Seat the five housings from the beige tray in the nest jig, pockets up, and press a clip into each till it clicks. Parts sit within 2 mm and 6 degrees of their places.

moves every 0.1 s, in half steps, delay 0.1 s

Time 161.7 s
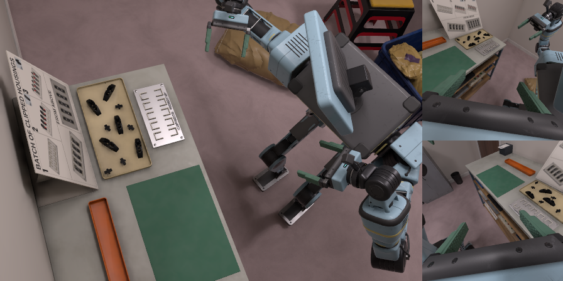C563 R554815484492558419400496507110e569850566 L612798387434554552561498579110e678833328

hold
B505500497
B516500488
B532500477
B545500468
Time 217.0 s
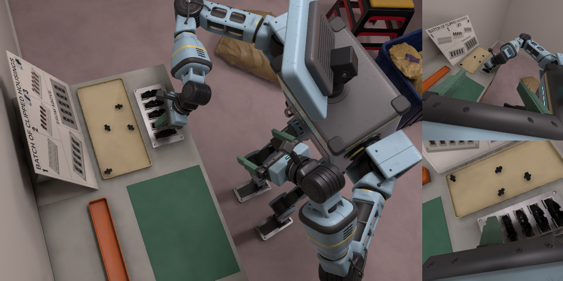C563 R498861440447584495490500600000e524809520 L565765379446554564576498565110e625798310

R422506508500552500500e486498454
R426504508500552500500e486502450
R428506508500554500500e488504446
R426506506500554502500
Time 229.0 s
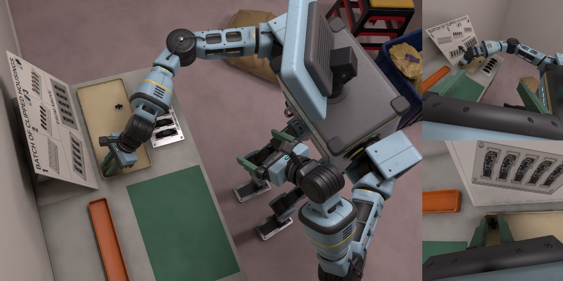C563 R463872403452583472449500586023e520814488 L565765379446554564576498565110e624798310

R526496512500500498500
R528508510
R518510506
hold
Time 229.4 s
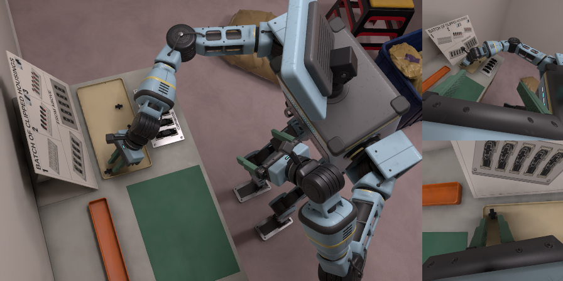C563 R468872405452583472449500586023e520814492 L565765379446554564576498565110e624798310

hold
R500478502502500500510
R500458510
R498458538500504500500
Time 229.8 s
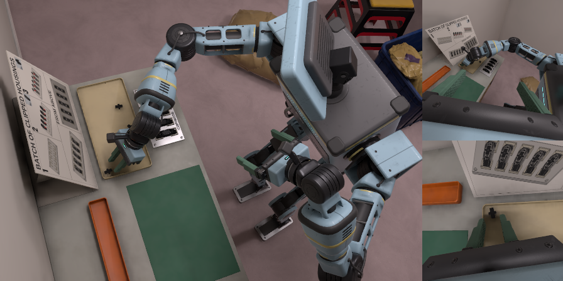C563 R468869405452583472450500586033e519814492 L565765379446554564576498565110e624798310

R498472574500508498500
R493482600500512498500e506480582
R491492616502516498500
R493500624502518498500
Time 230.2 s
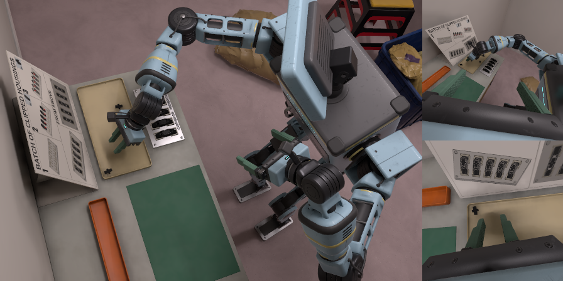C563 R467863426451584477457500591033e521809510 L565765379446554564576498565110e625798310

R493502624502516498500
R493504622502516498500
R493506616502516496500
R493510600500512498500e532490566
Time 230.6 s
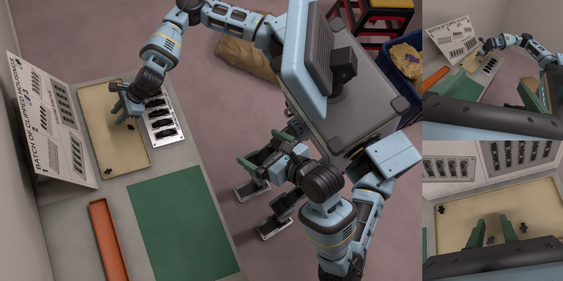C563 R467864452450585484469500595033e528808530 L565765379446554564576498565110e625798310

R496514580500510498500
R498524552
R500530526
R500520508500502500500
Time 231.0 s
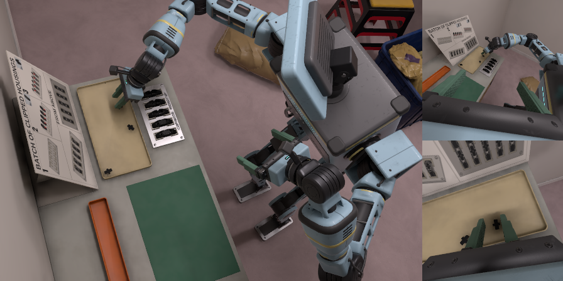C563 R466868464450586486473500596033e532808537 L565765379446554564576498565110e625798310

R500508502
hold
hold
R500512498500498500497
R502524498
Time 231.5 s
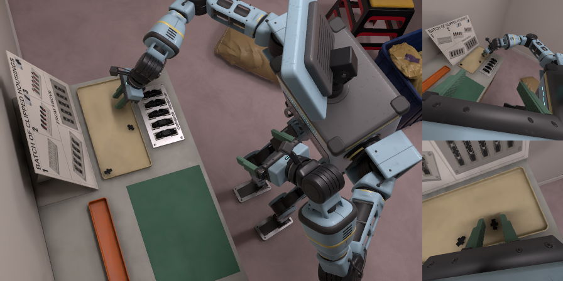C563 R466870465450585486474500597033e532809538 L565765379446554564576498565110e625798310

R502528500
R502524500
R500514500
R500508500
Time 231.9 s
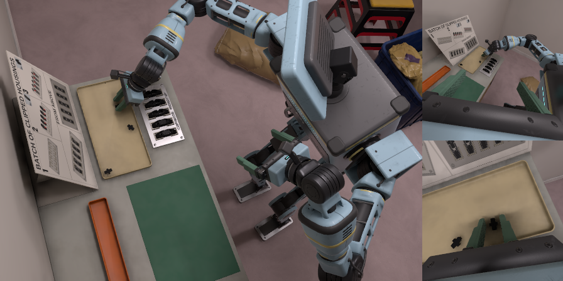C563 R467875465450585486473500596030e532810537 L565765379446554564576498565110e625798310

hold
hold
R500500500500500500482
hold
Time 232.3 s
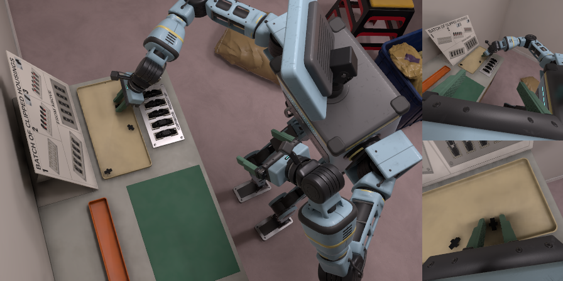C563 R467876465450585486473500596030e532811537 L565765379446554564576498565110e625798310

hold
hold
R500498500
R500490500500500500493
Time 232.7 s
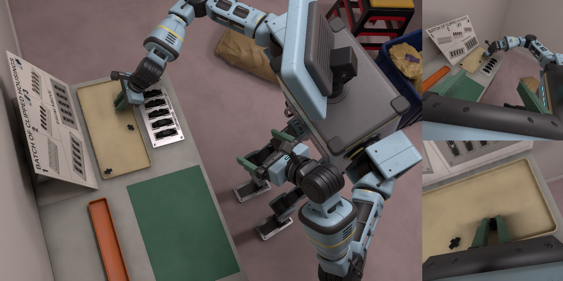C563 R467876465450585486473500596018e532811537 L565765379446554564576498565110e625798310

R500480500
R500470500502500500504
R500464500
R500474500500500500500
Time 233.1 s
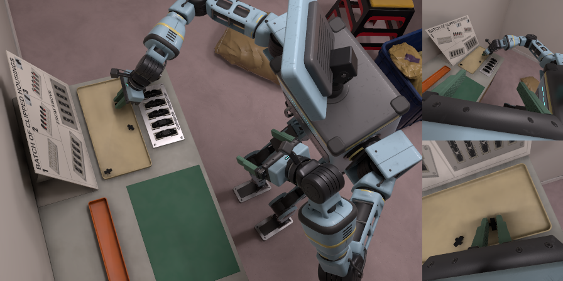C563 R467870465450585487473499596018e532809538 L565765379446554564576498565110e625798310

hold
hold
hold
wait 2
R504482500
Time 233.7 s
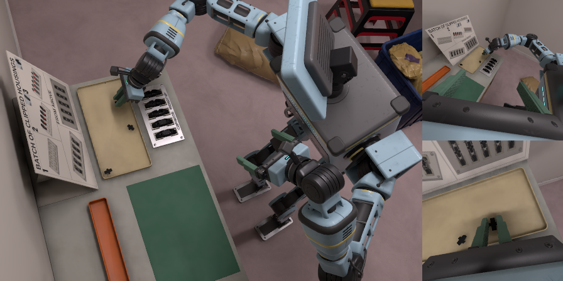C563 R467869465450585486473500596018e532809538 L565765379446554564576498565110e625798310

R510466498
R534466494500498500500
R560478492500496500500
R578488488500494500500
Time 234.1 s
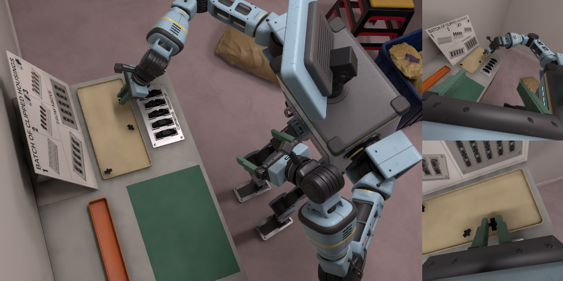C563 R474862464450585485472500596018e534807541 L565765379446554564576498565110e625798310

R588496486500494500500e512490516
R592498484500494500500e510494512
R588498486500494500500e510500514
R578508488500494498500e506506506
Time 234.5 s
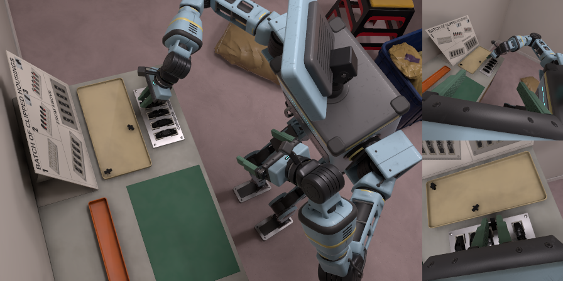C563 R493861460450585483467500595018e537806544 L565765379446554564576498565110e625798310

R562516490e500502498
R536526494e498506496
R512530498500498500500
R502522500
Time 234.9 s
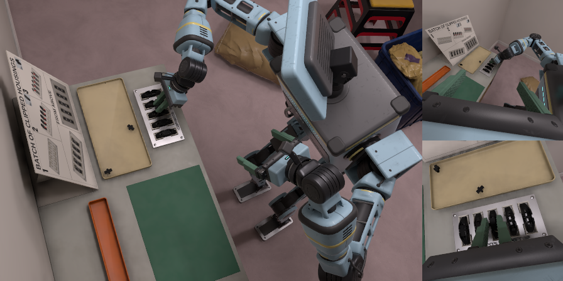C563 R502866459451585482466500594018e537808544 L565765379446554564576498565110e625798310

R498508500
hold
hold
R500506498
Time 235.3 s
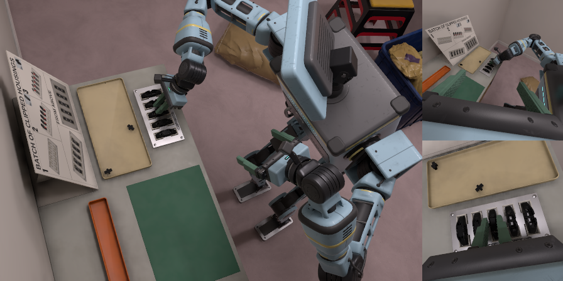C563 R502867459451585482465500594018e537808544 L565765379446554564576498565110e625798310

R498512498
R498512498
R498510500
R500506500
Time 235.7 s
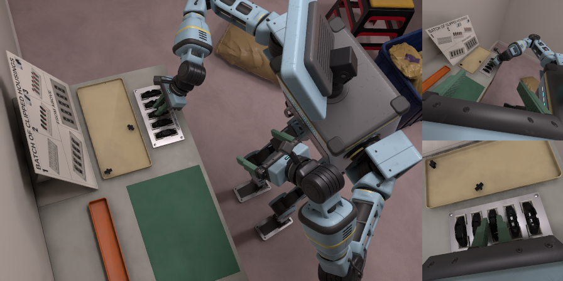C563 R502869458451585482465500594018e537809544 L565765379446554564576498565110e625798310

R502504500
R504504502
R506504502
R506504502502502498500
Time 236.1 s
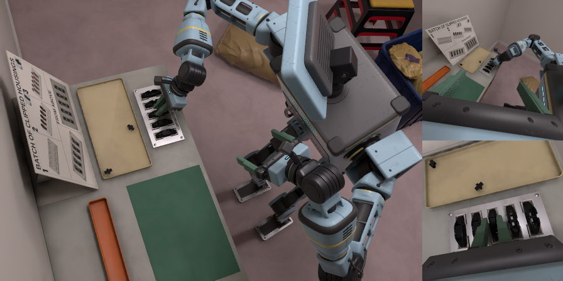C563 R502870459451585481465500594018e537809544 L565765379446554564576498565110e625798310

R504506502
R500502500
R498502500
R498502500
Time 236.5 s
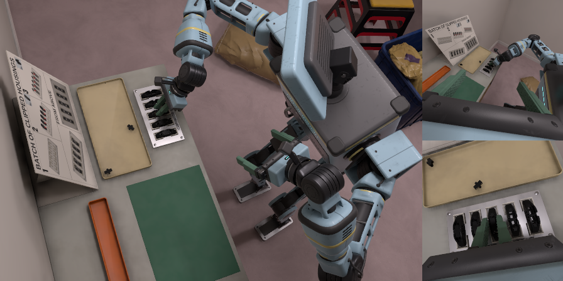C563 R502871459451586483466500594018e536809544 L565765379446554564576498565110e625798310

hold
hold
R500502498
R500504500500500500510
R500504500500500500507
